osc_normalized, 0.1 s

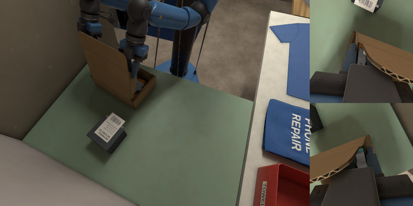R 560 -227 221, 44 -7 -89, -31 -95 -8, 25. L 593 -5 219, 43 -6 -90, 3 -100 8, 24. Base. Camera 897 267 702, -41 -23 -88, -44 90 -2

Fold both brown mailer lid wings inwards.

[0.008, 0.006, 0.000, 0.033, -0.006, -0.070, 0.49, 0.005, -0.007, 0.002, -0.034, 0.002, 0.070, 0.52, 0.000, 0.000, 0.000]
